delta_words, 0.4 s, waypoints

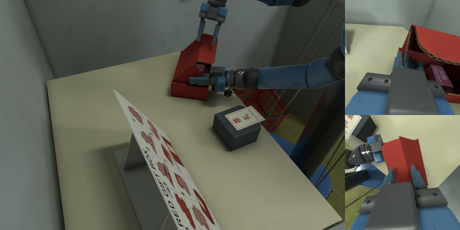R 128 530 909, -22 90 -38, -95 -11 29, 45. L 79 644 816, -97 14 17, 17 -2 99, 6. Base. Camera 1537, 0 72 70, 100 0 0

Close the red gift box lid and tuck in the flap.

R left 3 down 24 near 4 ccw 5 L right 0 tipaway 0 close 2 B500500500
